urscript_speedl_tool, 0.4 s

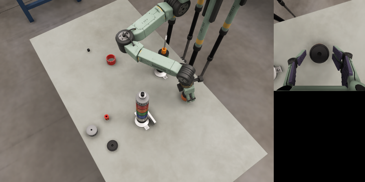R 271 1071 528, 23 97 7, 28 0 -96, 80. Base. Camera 1117, -1 89 45, 100 1 0

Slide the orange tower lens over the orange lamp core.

speedl(in_tool([-0.007, -0.002, 0.015, -0.12, 0.66, 0.27]), a=5)
rq_move(85)
set_base([0.000, 0.000, 0.000])
